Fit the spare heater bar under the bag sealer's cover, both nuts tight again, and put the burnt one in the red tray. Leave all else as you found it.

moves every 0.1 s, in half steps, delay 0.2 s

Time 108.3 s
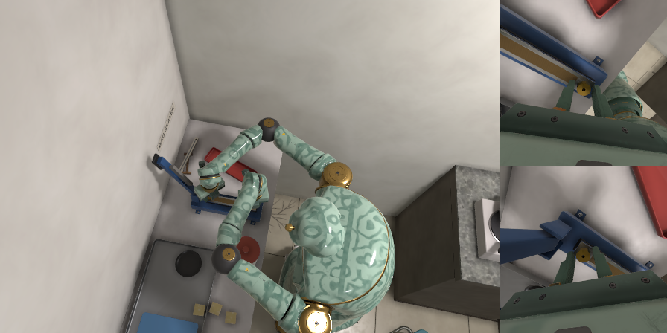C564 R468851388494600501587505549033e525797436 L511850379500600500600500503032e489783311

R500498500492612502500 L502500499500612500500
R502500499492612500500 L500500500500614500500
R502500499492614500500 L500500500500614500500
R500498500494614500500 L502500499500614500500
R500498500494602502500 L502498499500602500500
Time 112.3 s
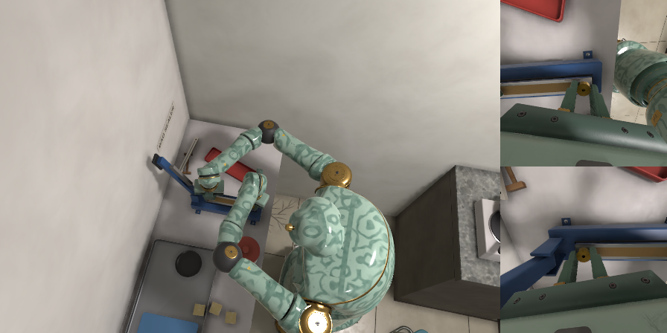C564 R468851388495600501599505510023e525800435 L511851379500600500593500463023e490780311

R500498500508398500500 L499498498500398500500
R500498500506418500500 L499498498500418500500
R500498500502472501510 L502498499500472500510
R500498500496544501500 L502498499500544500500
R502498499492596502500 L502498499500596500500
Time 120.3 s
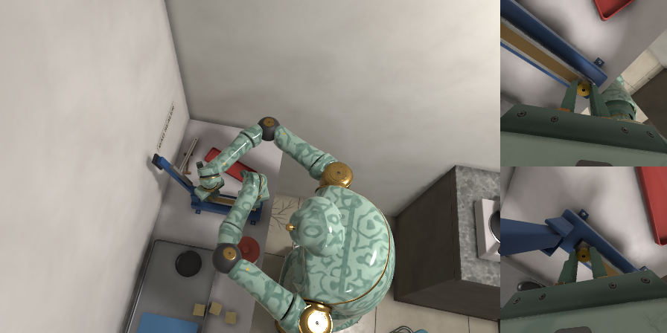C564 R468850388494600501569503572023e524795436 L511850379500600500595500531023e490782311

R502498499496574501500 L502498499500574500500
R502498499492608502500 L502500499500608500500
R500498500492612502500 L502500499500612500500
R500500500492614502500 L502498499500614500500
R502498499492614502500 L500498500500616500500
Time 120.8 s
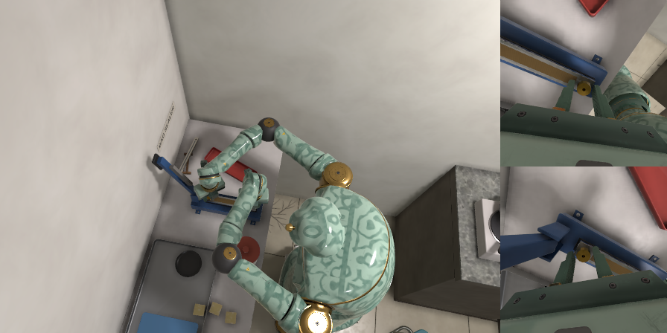C564 R468850388494600501591505541033e525796436 L511850379500600500600500493033e490781311

R502498499492614502500 L500500500500614500500
R500498500492614500500 L502500499500614500500
R499500498492614500500 L502498499500614500500
R502500499494610500500 L502498499500610500500
R502498499494592502500 L500498500500592500500
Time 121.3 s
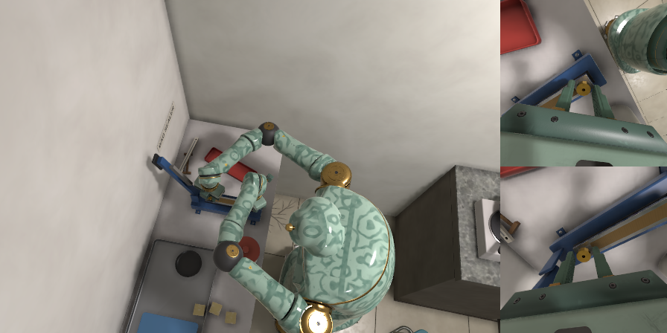C564 R468850388494600501581506441033e525803435 L511850379500600500544500410033e491778311

R502498499496562501467 L500500500500562500467
R502498499500492500500 L500500500500494500500e498508499
R500500500506426498500 L502500499500426500500e495512497
R500500500508394500500 L502498499500392500500
R500500500510384499500 L502498499500384500500
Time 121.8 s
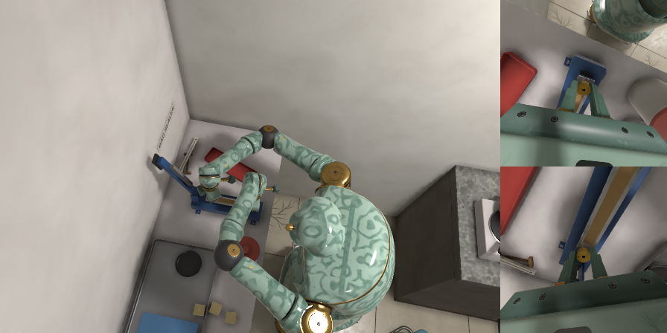C564 R468850388494600501550504414023e525807434 L511850379500600500504500400023e491777312

R500500500511386501500 L502498499500386500500
R500500500511386501500 L502498499500386500500
R500500500509388502500 L502498499500388500500
R499500498509386502500 L502498499500388500500
R501500498509386502500 L500498500500386500500e495520497
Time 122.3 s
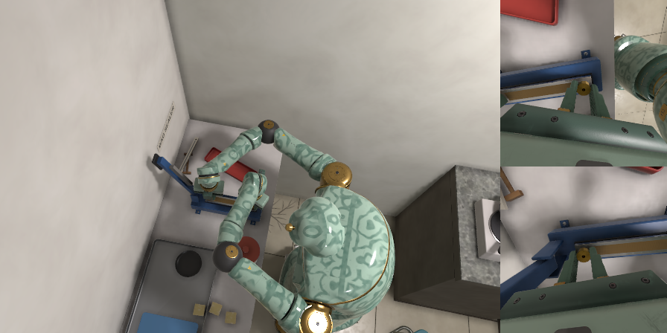C564 R468850388495600501600505500023e524800435 L511850379500600500588500453023e490779311

R502500499507390502500 L500498500500390500500
R502500499504408501500 L500498500500408500500
R502500499504430501500 L500498500500430500500
R502500499504462499500 L500498500500460500500
hold
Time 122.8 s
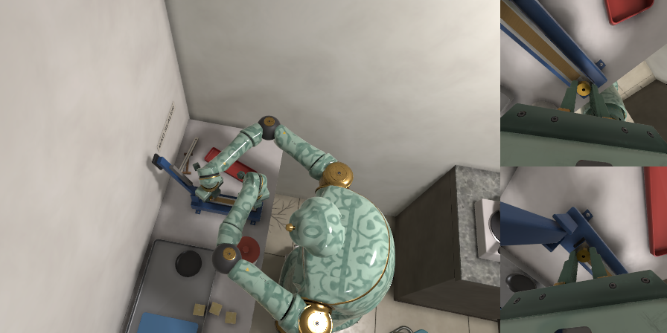C564 R468850388494600501559503581023e525793436 L511850379500600500590500544023e490783311

R502500499500498500500
hold
hold
R502500499500508500510 L500498500502508499510
R502500499496546501500 L500498500500548500500
R499498498494588502500 L500500500500590500500
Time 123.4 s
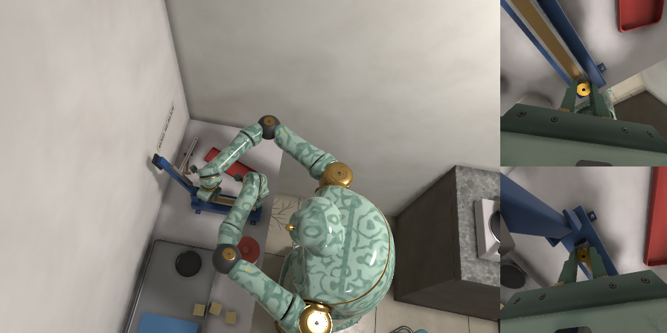C564 R468850388494600501549502587023e525792436 L511850379500600500584500554023e489784311

R500498500492610502500 L502500499500610500500
R500498500492614502500 L502498499500614500500
R500498500492614500500 L502498499500614500500
R502498499492614500500 L502500499500614500500
R502500499492614502500 L501500498500614500500
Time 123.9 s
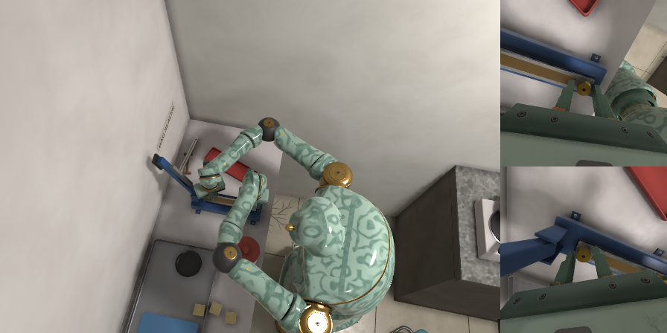C564 R468850388494600501595506531033e525797436 L511850379500600500598500482033e490780311

R502500499492614502500e500534494 L502498499500614500500
R500498500492614500500 L500498500500614500500
R500498500492610500500 L500500500500610500500
R499500498494592502500 L502500499500592500500
R501500498496562501467 L502498499500564500467
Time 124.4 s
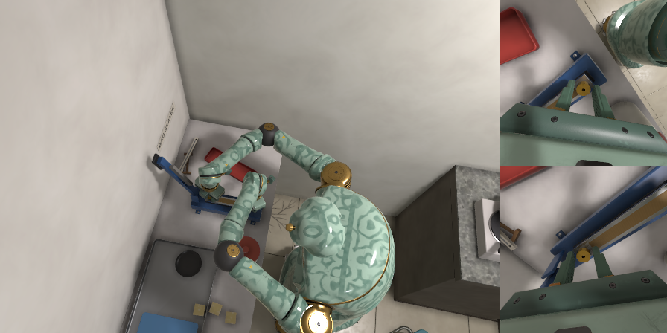C564 R468850388494600501574505433033e525805435 L511850379500600500534500406033e491777312

R502498499502492499500 L500498500500494500500e498506499
R502498499506426498500 L500498500500426500500e495512497
R500498500508394498500 L499498498500392500500
R500498500508388498500 L499498498500386500500
R500498500508386500500 L499498498500388500500
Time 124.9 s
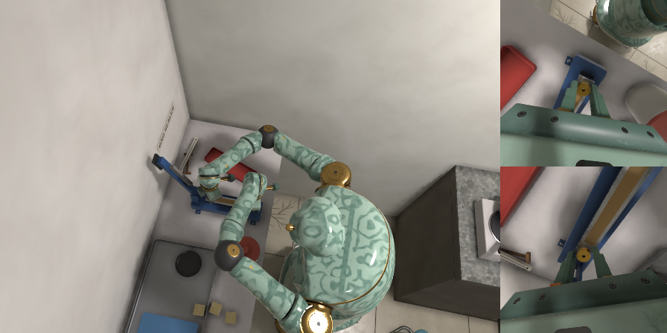C564 R468850388494600501559505419024e525806434 L511850379500600500514500401023e491777312

R500498500509386502500 L499498498500386500500
R500500500509388502500 L499498498500386500500
R500500500509388502500 L499498498500386500500
R500500500509386502500 L499498498500388500500
R500500500509390502500 L501498498500390500500
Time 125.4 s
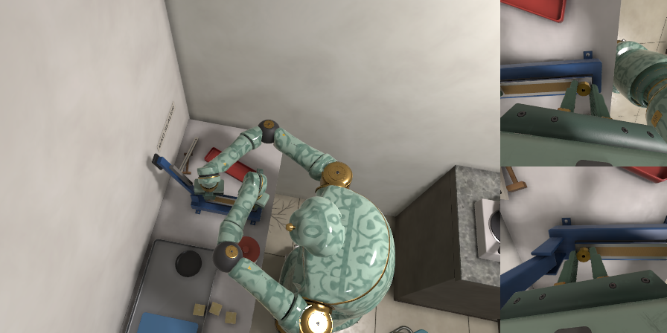C564 R468850388495600501599505510023e525799435 L511850379500600500593500463023e490779311

R500500500506408500500 L501498498500408500500e495518497
R500500500504438501510 L501498498500438500510
R500500500500506500500 L501498498500506500509
R502496499496574501500 L502498499500574500500
R502498499492608502500 L502500499500608500500
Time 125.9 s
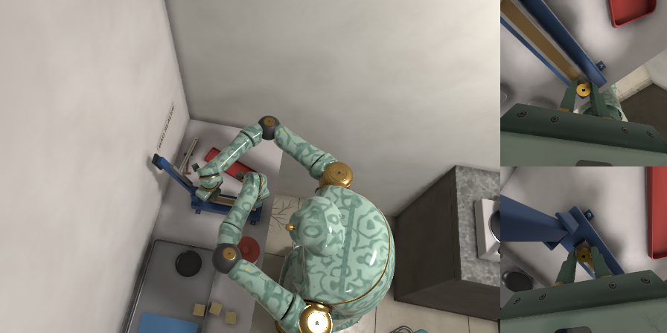C564 R468850388494600501556502583033e525793436 L511850379500600500589500546033e489783311

R502500499492614502500 L502500499500614500500
R500498500492614500500 L502500499500614500500
R499498498492614500500 L500498500500614500500
R502498499494614502500 L500498500500614500500
R502500499494614502500 L502498499500614500500
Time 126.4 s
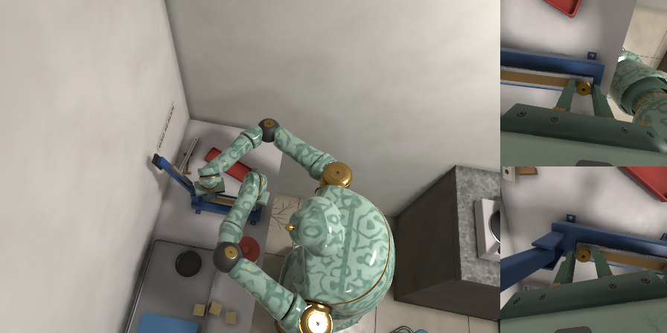C564 R468850388494600501599506510033e525798436 L511850379500600500593500463032e490779311

R500498500492612502500 L502498499500614500500
R500500500492610500500 L502500499500610500500
R502500499494592500500 L500500500500592500500
R501500498496562501467 L500498500500562500467
R501498498501492502500 L500498500500492500500e498506501
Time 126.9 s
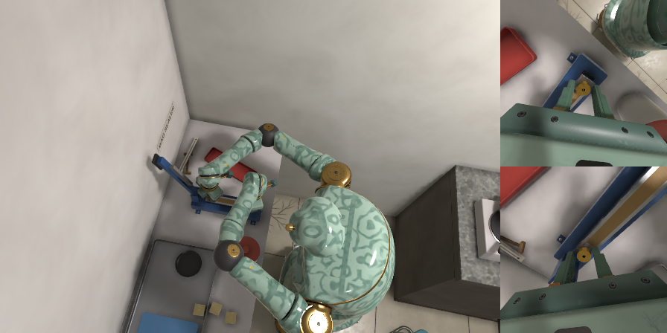C564 R468850388494600501559505420033e525805435 L511850379500600500515500401032e491776312

R502498499504426499500 L502498499500426500500e496512499
R502498499508394498500 L502500499500394500500
R502498499510386499500 L502500499500386500500
R500498500511386501500 L502500499500386500500
R500498500511386501500 L502498499500388500500
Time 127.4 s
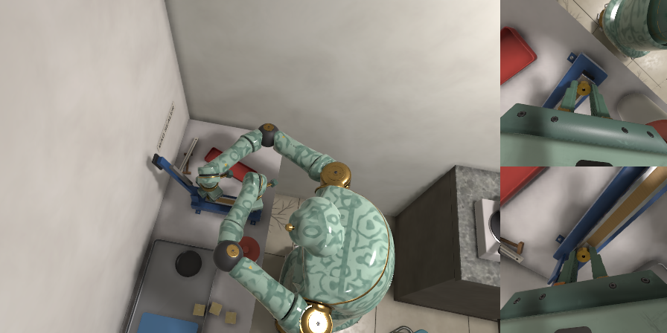C564 R468850388495600500574504433023e525804435 L511850379500600500535500406023e491777311

R500498500509388502500 L502498499500388500500
R500498500509388502500 L502498499499386498500
R500498500507388502500 L502498499499386498500
R500498500507388502500 L500498500500390500500
R500498500507408502500 L500498500500408500500e495518497
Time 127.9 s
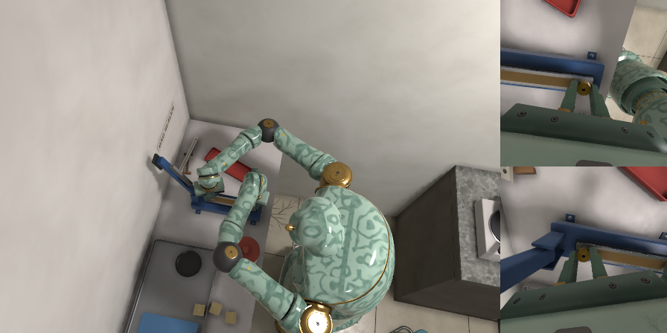C564 R468850388495600501595504530023e524797435 L511850379500600500598500482023e490780311

R500498500504438501510 L500498500500438500510
R500498500500508500500 L500500500500506500509
R500498500494574502500 L502500499500574500500
R502500499492608502500 L502500499500608500500
R502500499492614502500 L502498499500614500500
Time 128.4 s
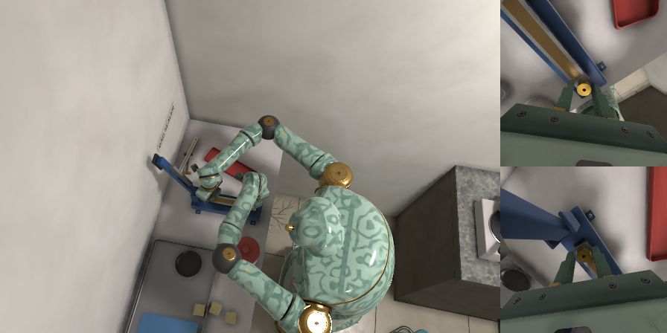C564 R468850388494600501561502579033e524793436 L511850379500600500591500541032e490783311

R502500499494614502500 L502498499500614500500
R502498499494614500500 L502498499500616500500
R500498500492612500500 L502500499500614500500
R500498500492612502500 L500500500500612500500
R502500499492614502500 L500500500500612500500
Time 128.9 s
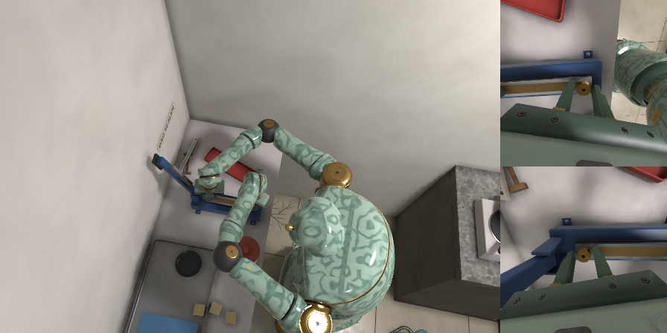C564 R468850388494600501599506489033e525799436 L511850379500600500583500444032e491778311

R502500499492612502500 L500498500500612500500
R500500500494592500500 L501498498500594500500
R500498500496560499467 L502498499500562500467
R501498498500492500500 L500498500500492500500
R502498499506426500500 L500498500500426500500
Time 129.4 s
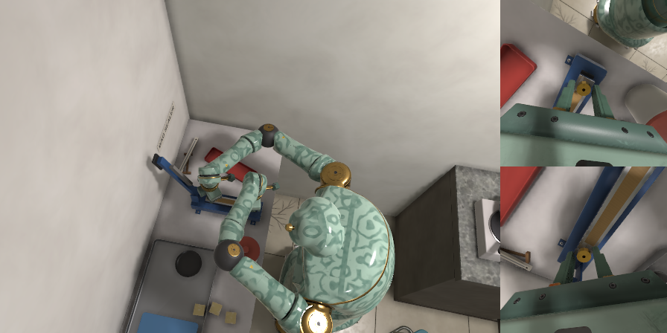C564 R468850388494600501546504411033e525806435 L511850379500600500499500400032e491776312

R500498500508394500500 L502498499500394500500e495514497
R500498500510386499500e499476502 L502498499500386500500
R500496500511384501500 L500498500499384498500
R500496500511386501500 L500498500499386498500
R500496500509386502500 L500498500500386500500
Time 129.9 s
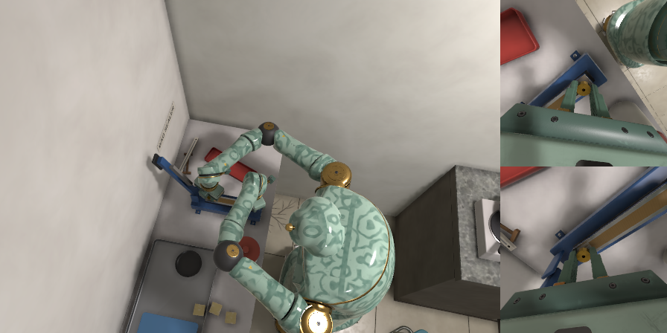C564 R468850388495600500586504450023e525803435 L511850379500600500553500415023e491778311

R500496500509386502500 L500498500500386500500
R500496500507386502500 L500496500500386500500
R500496500507392502500 L500496500500390500500
R500496500507408502500 L500496500500406500500
R502496499504430501500 L500496500500430500500
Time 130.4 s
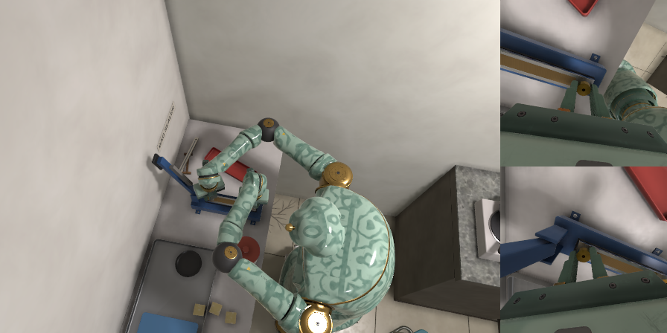C564 R468850388495600501587504550023e524796436 L511850379500600500600500503023e490781311

R502496499502460501500 L502496499500460500500
hold
hold
R500496500500500500500
hold
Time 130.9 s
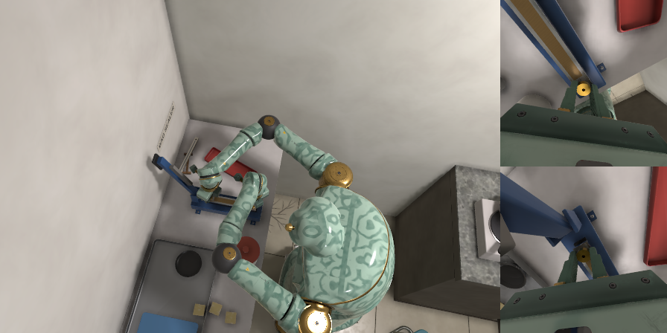C564 R468850388494600501549502587023e525792436 L511850379500600500584500553023e490782311

hold
hold
R502492499 L500492500
R502490499 L500490500
R502488499
hold
hold
R502496499 L502498499
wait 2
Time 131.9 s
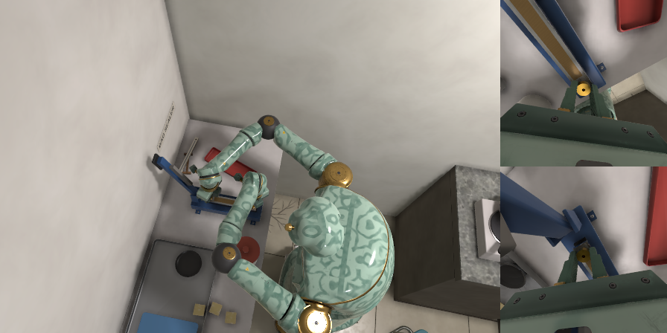C564 R468850388494600501549502587023e524792436 L511850379500600500585500553023e490782311

hold
R502496499498518501510 L502496499500516500510
R502492499496560501500 L502494499500560500509
R502492499494596502500 L502492499500596500500
R500498500492612502500 L500496500500612500500
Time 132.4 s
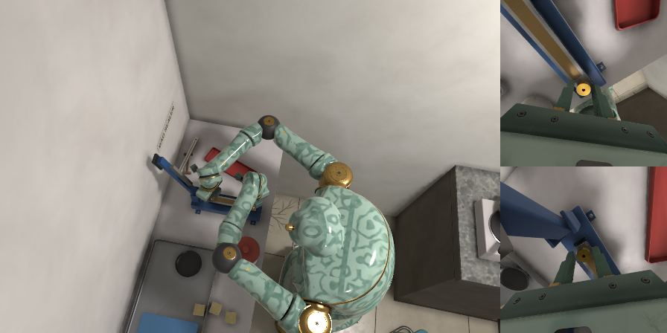C564 R468850388494600501558502581033e524792436 L511850379500600500589500545033e490782311

R500502500492612502500 L500500500500612500500
R502502499492612502500 L502502499500612500500
R502500499492612500500 L501500498500614500500
R502500499492614500500 L499500498502614499500
R500500500494612502500 L500500500500612500500
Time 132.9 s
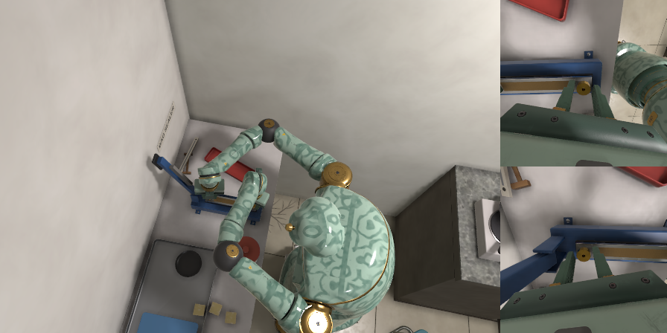C564 R468850388494600501600506493033e525798436 L511849379500600500585500447032e491778312

R500502500494614502500 L502500499500614500500
R502500499492606502500 L502500499500606500500
R501500498494586502500 L500500500500586500500
R501500498496544501467 L502500499500544500467
R502498499502470499500 L502500499500470500500
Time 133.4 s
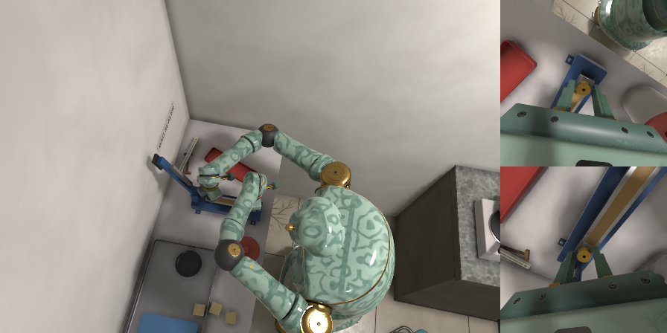C564 R468850388494600501548504412033e525805435 L511850379500600500502500400032e492775312

R502498499506412498500 L500498500500414500500e495512497
R502498499508388498500 L500498500500390500500
R502498499510386499500 L500498500500386500500
R501498502511384501500 L500498500500384500500
R501496502511386501500 L500498500500386500500
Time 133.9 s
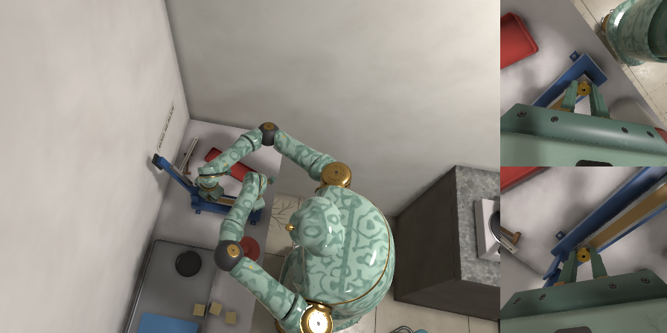C564 R468850388495600500584504446024e525803435 L511850379500600500549500413023e491777312

R501496502509386502500 L500498500500386500500
R500496500509386502500 L500498500500386500500
R500496500509386502500 L500498500500386500500
R500496500509394502500 L502496499500394500500
R500496500506416500500 L502496499500414500500
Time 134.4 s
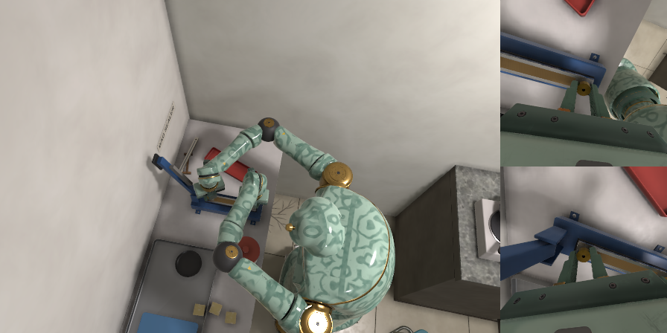C564 R468850388495600501588504547024e524796436 L511850379500600500600500500023e490779311

R500494500504440501500 L502496499500440500500
R500492500502470501500 L502492499500470500500
R500490500 L502490499
hold
R500488500501500502500
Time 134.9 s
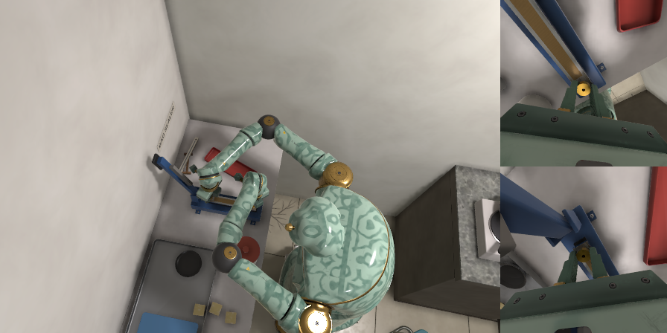C564 R468850388494600501550502587023e524792436 L511850379500600500585500553023e490781311

hold
hold
R502498499500500500500 L502498499
hold
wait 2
R502496499498512501510 L502496499500510500510
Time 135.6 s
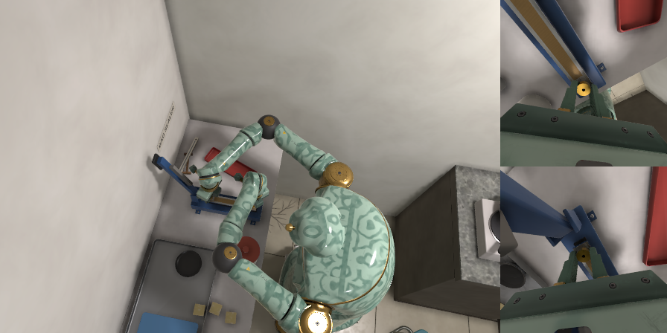C564 R468850388494600501549501587023e524792436 L511850379500600500585500553023e490781311

R502494499496552501500 L502494499500550500500
R500492500494592502500 L502492499500590500500
R502496499492610502500 L501496498500610500500
R500500500492614502500 L499500498500614500500
R502502499492612502500 L500502500500614500500
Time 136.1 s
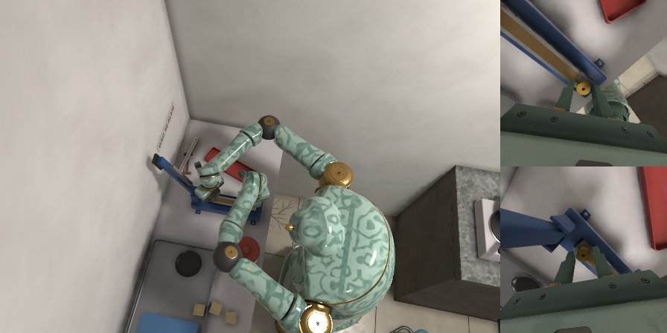C564 R468849388494600501576504565033e525793436 L511849379500600500598500522033e491779311

R502500499494612502500 L500500500500614500500
R500500500494612500500 L502500499500612500500
R499500498492614500500 L502500499500612500500
R502502499492614502500 L502502499500614500500
R502500499492608502500 L500502500500610500500
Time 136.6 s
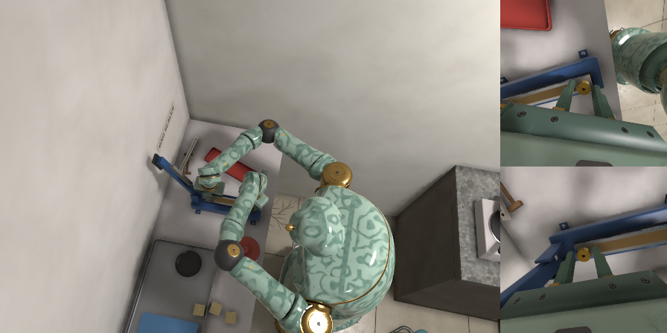C564 R468849388494600502594506467033e525800435 L511849379500600500568500427033e491776312

R500500500494590502500 L502500499500592500500
R500500500496556501467 L501498498500556500467
R501500498502484499500 L502498499500484500500
R502498499506422498500 L500498500500422500500
R500498500508390500500 L500498500500390500500e495512497
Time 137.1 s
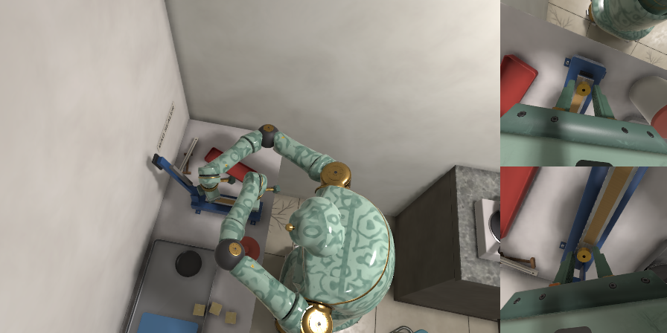C564 R468850388494600501538503407025e525806434 L511850379500600500490500401030e492775312

R500498500508386500500 L500498500500384500500
R500496500509386502500 L500498500500386500500
R500496500511386501500 L500498500500386500500
R500496500509386502500 L499498498500386500500
R502496499509386502500 L499498498500386500500
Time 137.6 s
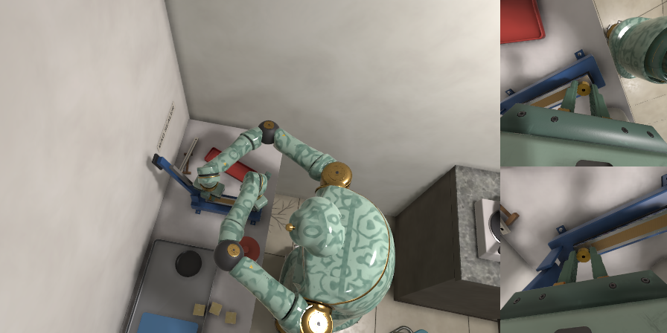C564 R468850388495600500596505471024e525800435 L511850379500600500571500429023e491777312

R502496499509386502500 L499498498500384500500
R502496499509392502500 L501496498500392500500
R502496499506410500500 L501496498500410500500
R502496499504434499500 L501496498500434500500
R502492499502464499500 L501492498500464500500
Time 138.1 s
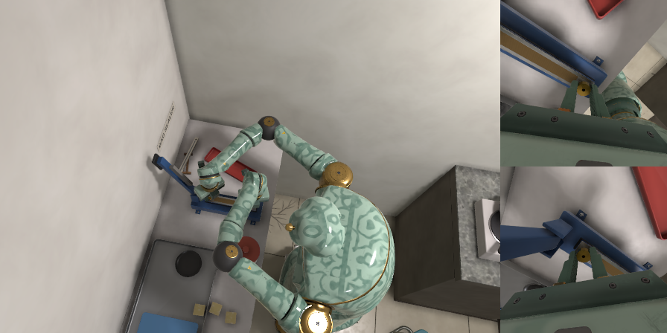C564 R468850388494600502574504568024e525793436 L511850379500600500597500525023e491779311

R502490499 L502490499
L502490499500498500500
hold
hold
L502498499
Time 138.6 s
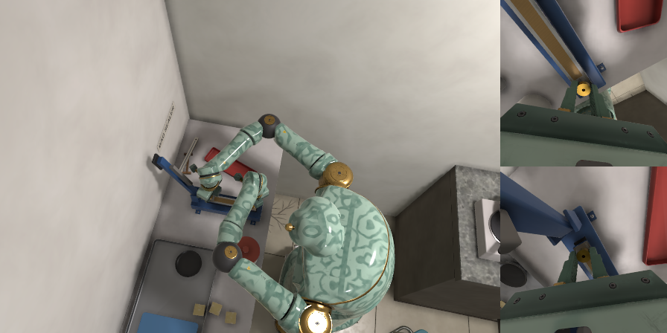C564 R468849388494600501549502587023e525791436 L511850379500600500584500554023e490780311

hold
hold
R500498500
L502498499500506500510
L502496499500542500500
L501492498500584500500
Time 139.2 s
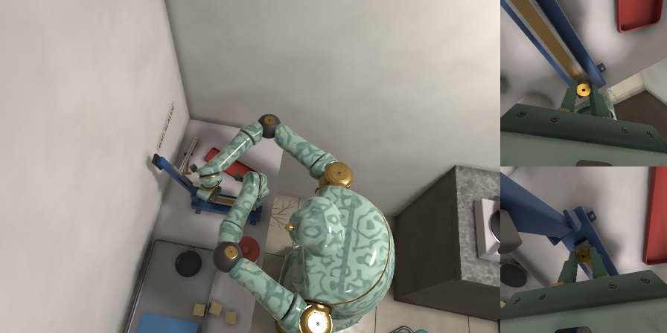C564 R468849388494600501550502587023e525791436 L511850379500600500585500553023e490780311

L501494498500608500500
L502498499500614500500
L502500499500614500500
L500502500500614500500
L500502500500614500500
